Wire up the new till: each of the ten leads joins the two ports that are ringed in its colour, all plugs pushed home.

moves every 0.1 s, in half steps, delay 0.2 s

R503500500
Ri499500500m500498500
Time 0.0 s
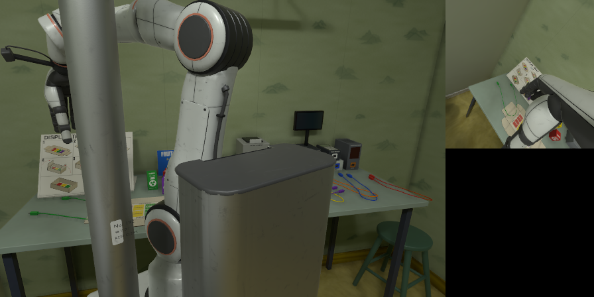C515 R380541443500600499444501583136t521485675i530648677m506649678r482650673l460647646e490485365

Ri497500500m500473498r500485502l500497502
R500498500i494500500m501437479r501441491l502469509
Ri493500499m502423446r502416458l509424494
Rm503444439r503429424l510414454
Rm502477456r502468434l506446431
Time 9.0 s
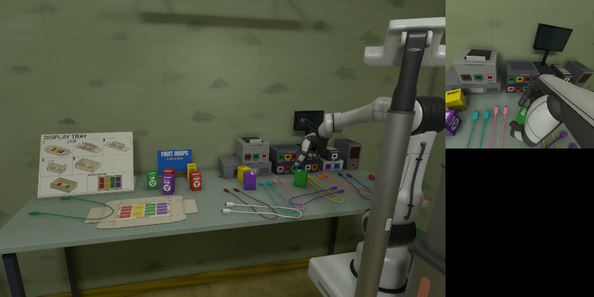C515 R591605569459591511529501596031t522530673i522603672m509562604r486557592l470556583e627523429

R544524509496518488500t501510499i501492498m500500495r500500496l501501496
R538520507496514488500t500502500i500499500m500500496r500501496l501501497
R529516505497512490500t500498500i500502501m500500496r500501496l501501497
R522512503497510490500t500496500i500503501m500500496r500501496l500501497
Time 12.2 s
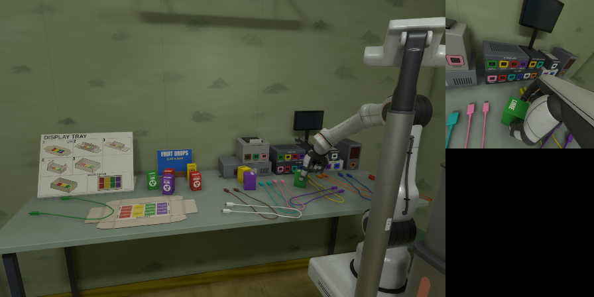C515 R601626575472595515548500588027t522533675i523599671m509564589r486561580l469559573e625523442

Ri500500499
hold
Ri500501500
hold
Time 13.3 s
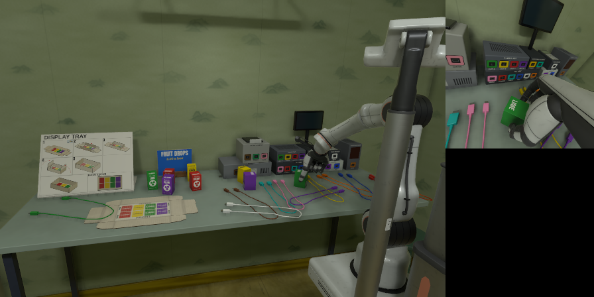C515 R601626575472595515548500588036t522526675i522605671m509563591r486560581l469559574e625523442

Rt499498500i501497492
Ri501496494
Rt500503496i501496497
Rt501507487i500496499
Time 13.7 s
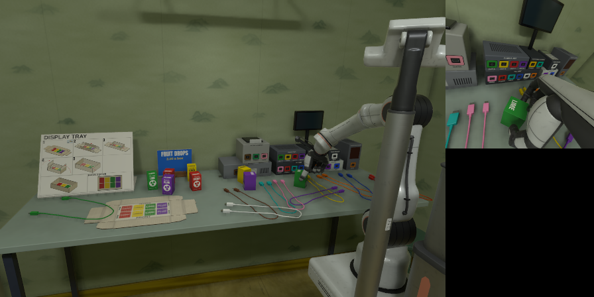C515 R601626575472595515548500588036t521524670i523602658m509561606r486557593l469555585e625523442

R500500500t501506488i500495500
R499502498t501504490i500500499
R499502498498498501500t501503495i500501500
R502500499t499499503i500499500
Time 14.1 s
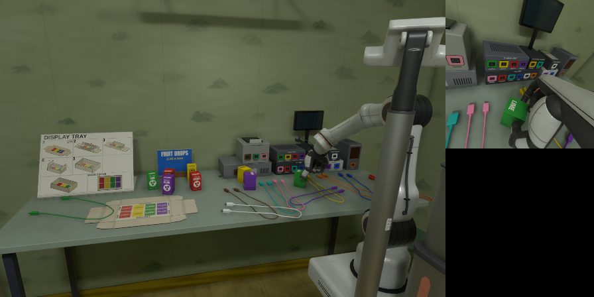C515 R601626575472595515548500588028t522530660i524598656m509561606r486557593l469555585e625523442

R502500499500500500500t500501504i501495500m500500498r500500499l501500499
Rt500504503i501493498m500499495r500500496l501501496
Rt500506500i501494498
R500494500t501507497i501494498m500500495r500500496l501501496
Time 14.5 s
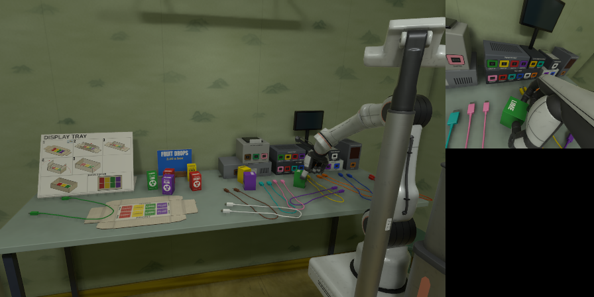C515 R601626575472595515547501588027t522530660i524596656m509561605r486557593l470555584e625523442

R500474500t501507496m500500495r500500496l501501496
R502450499r500501496
R502432499t501506497m500500496r500501496l500501497
R502424499m500500496r500501496l500501497
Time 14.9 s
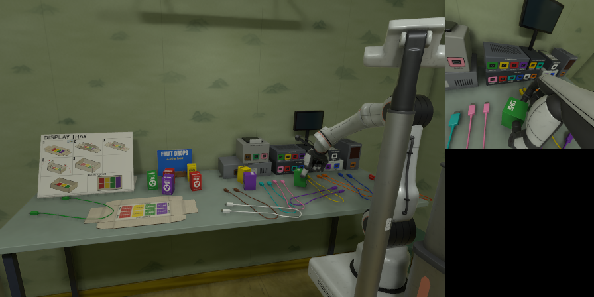C515 R601623575472595515548501588025t522532658i524595656m509561598r486557587l470557579e625523441

R502422499
R500420500m500501496r500501496l500501497
R500420500
R500420500
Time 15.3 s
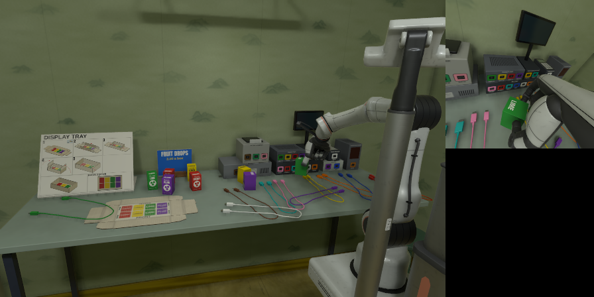C515 R601607575472595515548500588025t523532657i524595656m509561593r486558583l469558575e626522436

R502424499m500502498r499502498l500501499
R499428506500500500500
R492446529500506500500
R483468553500514500500
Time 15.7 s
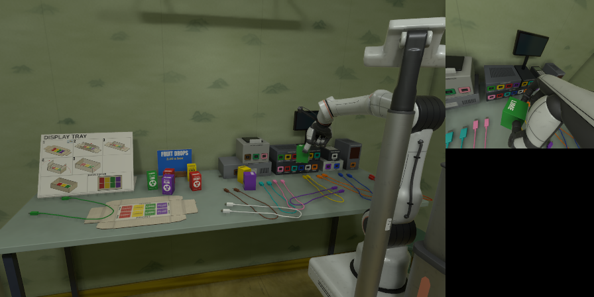C515 R601590575472595515548500588026t523532657i524595656m509563590r486560580l469559573e626523433

R478488567500516500500
R476496571500518500500
R476500571501518502500
R476500571503518500500
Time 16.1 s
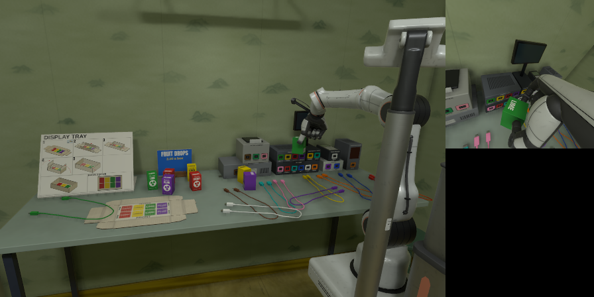C515 R597584587474595517556501583027t523532657i524595656m509564589r485560580l469560573e624523443

R478498570503518500500
R478496570503518500500
R478498570502518499500
R476498571500518500500
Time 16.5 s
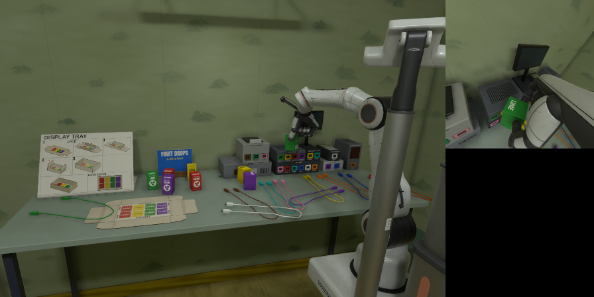C515 R592585603476595521567501574027t523531657i524595656m509564589r485560580l469560573e619526460

R478498570501518502500
R482502562503516500500
R485514547503512500500
R490524530503506500500
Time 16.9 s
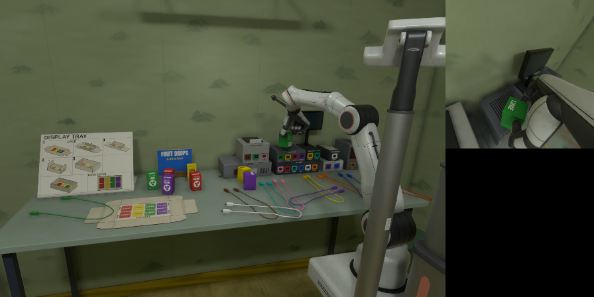C515 R587585617479595523576501565027t523532657i524595656m509564589r485560580l469560573e612534479

R497526512503502500500
R501518502
R502508496
hold
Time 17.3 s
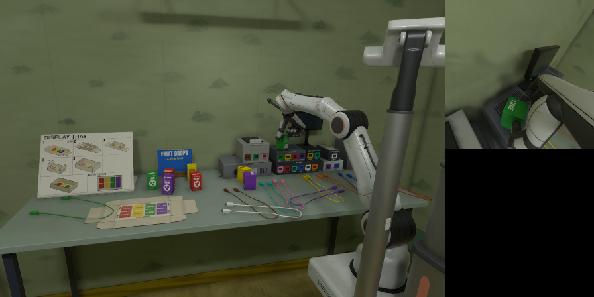C515 R585591625481595525580500561027t523532657i524595656m509564589r485560580l469560573e608540487

hold
R502498499t500505499i501494498
Rt500502500i500497499
Rt500500501i500500501
Rt500499502i500501500
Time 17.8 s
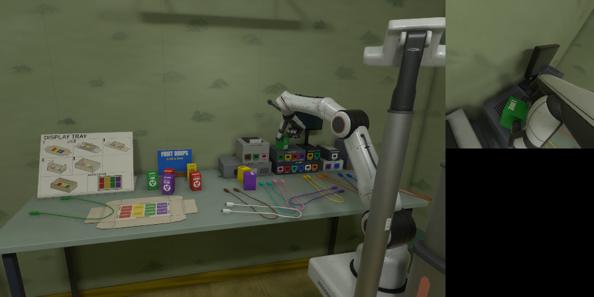C515 R585591625481595525580500561027t523531657i524595656m509564589r485560580l469560573e608540487

R502496499t498500502i500502500
R502494499t499499505i500503500
R502490499t500497507i500504500
R502478499t497497506
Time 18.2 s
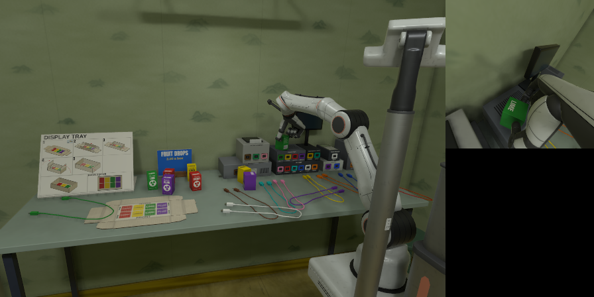C515 R585591625481595525579500561029t522529660i524596656m509564589r485560580l469560573e608540487

R502466499t499500500i498505504m500499506r500500504l501497503
R503454498t498502496i498504505m500498510r500498505l500498504
R503452498t503502494m500497511r501496506l501497508
R502462499m500500508r500498508l501499504
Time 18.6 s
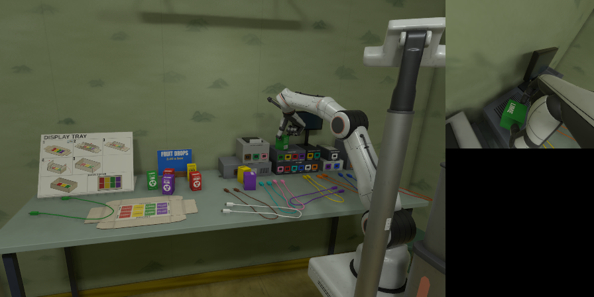C515 R585587625480595525580500561034t519527666i524601657m509563590r485560580l469559573e608540487

R502476499m500500506r500500506l501500502
R500488497r500500506l501500502
Rr500500503
Rm500500501r500500503l500500502
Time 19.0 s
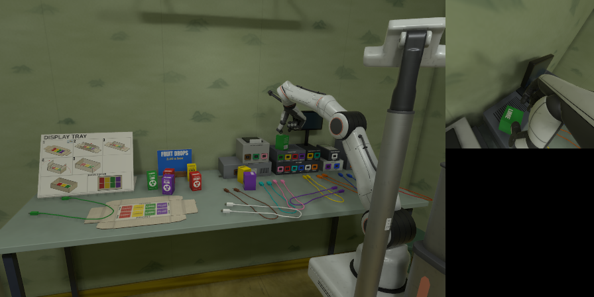C515 R585579625481595525580500561032t522529660i522604661m509562603r486557590l469557580e607542489

R502498499l500500503
R502500496t501503495i501497495r500500501l501499503
R513506480501502502500t502508495i502492495
R523514460505504504500t502512496i502489497
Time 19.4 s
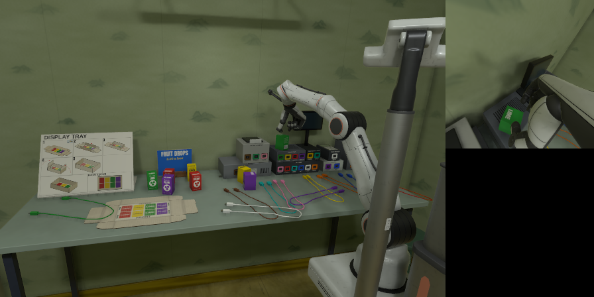C515 R585578625481595525579500561032t522529660i522604661m509561605r486557593l469556582e607542489

R531518441509504506500t499501501i500499500
R534524432509502506500t500508496i501492496m500500497r500500497l500501498
R537528424506502505500t500497499i500497499m499500500r499500500l500500501
R540532417504504505500t501504499r500500501l500500501
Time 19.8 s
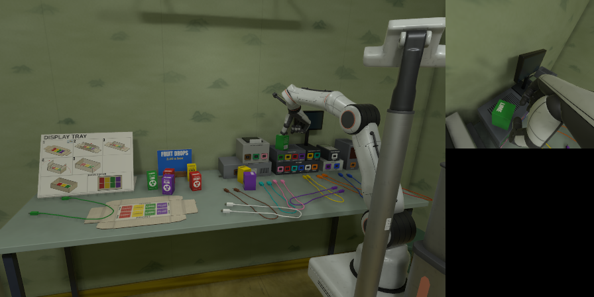C515 R589582616478593530581500559020t523537656i524596657m509561605r486557594l470555584e612534478

R543532414502504503500t501505499i501496499m500500501r500500499l501500500
R545534413500504500500t502517495i503486494m500500496r500500496l501500496
R544534416497504500500t500499500i500499500m500501501r499500500l501500500
R543534414497504500500t500504499i500496499m500501499r500500499l500500499
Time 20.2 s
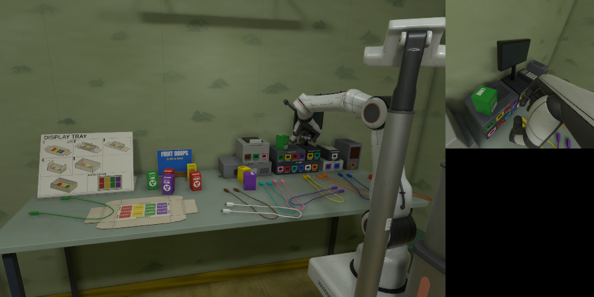C515 R598589599476591535582500557011t524543653i525590655m509561604r486557593l470556584e619525457

R541532416497504500500t499492503i498509504m500500503r500500503l500500503
R541532416497506500500m500500502
R543532417
R543534417496504498500t500498501
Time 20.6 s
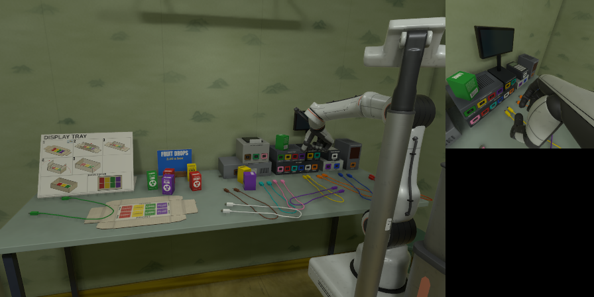C515 R606595583476591535583500555006t525546653i525586654m509562603r486557592l470556583e625523439

R546538432496504498500
R551544458499506498500
R553548500499506498500
R548548544497506500500
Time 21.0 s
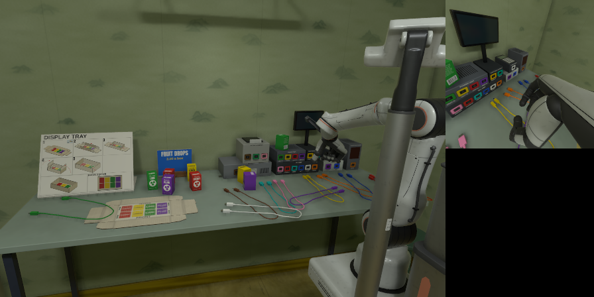C515 R617604565478591536585500552014t524541655i525592656m509562606r486557594l470556585e629524424

R546548570497506500500
R547546578499506498500
R545544576502506499500
R544544574502508499500
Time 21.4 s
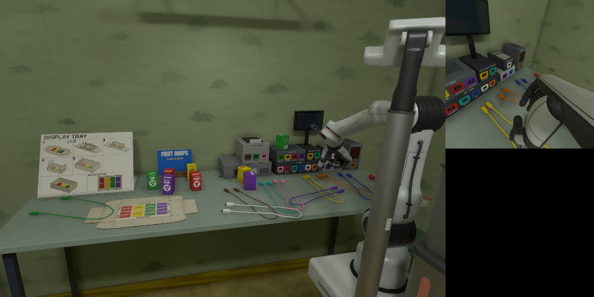C515 R628615574479591535587501549014t524541655i525592656m509562606r486557594l470556585e626523432

R546544573503508498500
R542540569504506495500
R536534561505506494500
R530528553505504494500
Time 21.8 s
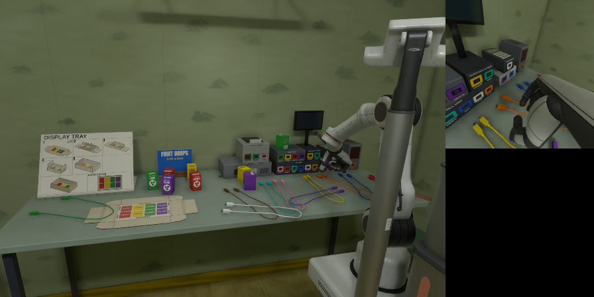C515 R637625590481591536589501545014t524541655i525592656m509562606r486557594l470556585e625524452

R524522542505504494500
R519516531
R512508519
hold
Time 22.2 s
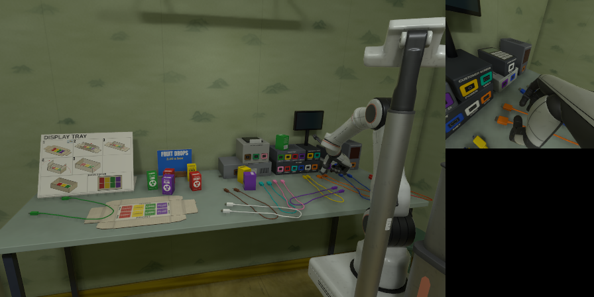C515 R644631600485591538590497543014t524541655i525592656m509562606r486557594l470556585e625527465

hold
hold
R500498503
R499504516502498499500
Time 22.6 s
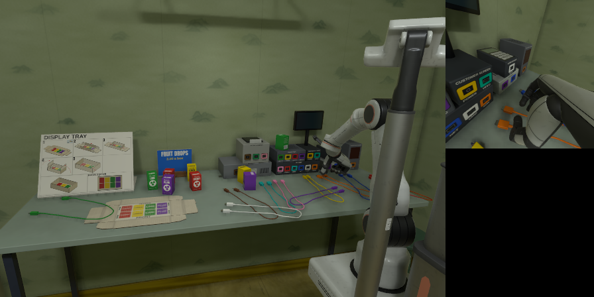C515 R645632602486591539591496542014t524541655i525592656m509562606r486557594l470556585e626528468

R501510527502496499500
R500518530502496499500
R501524524502496499500
R501524514
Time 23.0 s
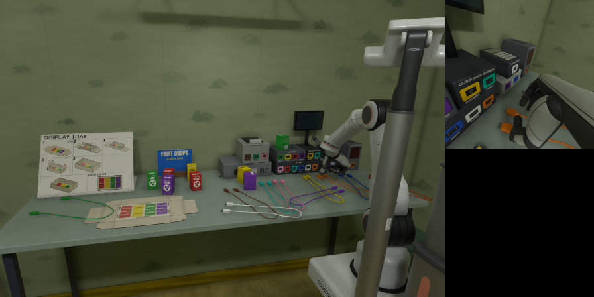C515 R644633606486591539590495544014t524541655i525592656m509562606r486557594l470556585e626529471

R501522504
R500512497
hold
R500508497
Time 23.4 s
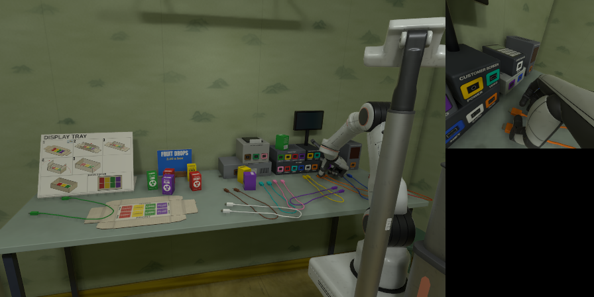C515 R644638609485591540589495545013t525543653i525592656m509562606r486557594l470556585e626531476

hold
Rt498502501i500498500
Rt498504501i500495500
hold
Rt499502501i501495500
Rt499501501i501495500
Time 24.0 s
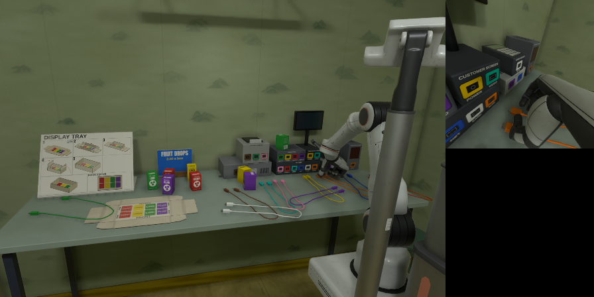C515 R644639609485591540589495545011t526544653i525591656m509562606r486557594l470556585e626531476

Ri501495500
Rt498502501i500495500
Ri500495500
Rt498503501i500495500
